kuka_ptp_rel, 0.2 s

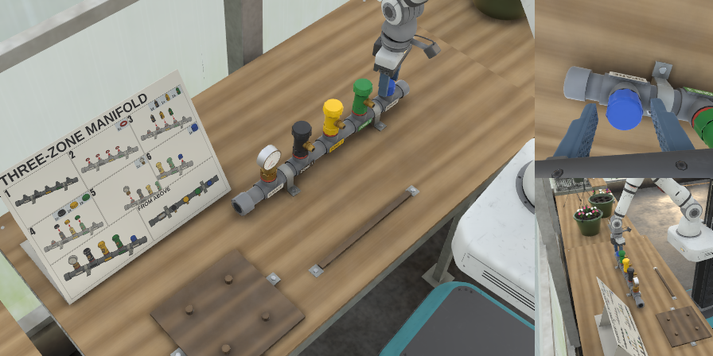R joints 13 39 115 0 26 155, 520 -110 92, -1 0 -100, -20 98 0, 52. Torso joints 590. Base. Camera -48 947 1228, 41 -46 -79, -75 -67 0

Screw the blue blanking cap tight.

PTP_REL {A1 0.02, A2 -3.36, A3 0.27, A4 0.01, A5 3.08, A6 -1.02}
